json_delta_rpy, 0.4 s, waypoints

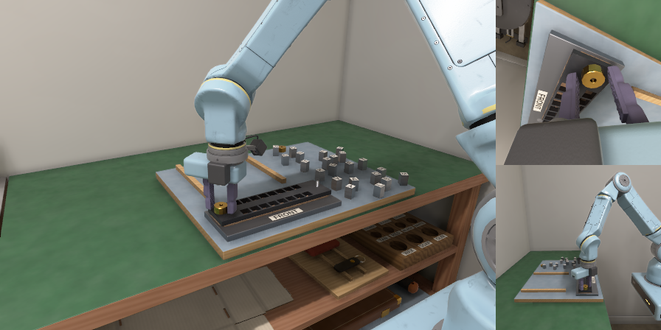R 465 144 62, 0 0 -100, 80 60 0, 33. Camera -37 391 363, 81 -46 -37, -50 -87 0

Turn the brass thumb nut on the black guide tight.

{"arm": {"position": {"x": 12.2, "y": -6.0, "z": -0.5}, "rotation": {"roll": -0.1, "pitch": 0.0, "yaw": 48.5}}}
